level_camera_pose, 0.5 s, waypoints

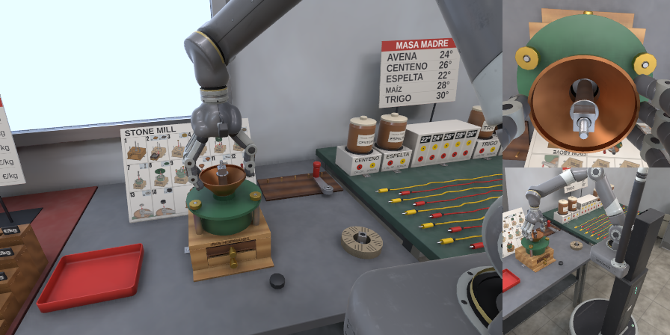R -83 307 603, 0 100 0, -98 0 -21, 111, tips 0 -70 176, 30 56 178, 0 64 178, -30 57 178. Base. Camera 533, -1 44 90, 100 3 0
R479577401500600500402500479111t500500500i500500500m500500500r500500500 B500500500

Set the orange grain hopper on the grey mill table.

R479560401500600500402500479096t500515501i500491500m500489501r500494500
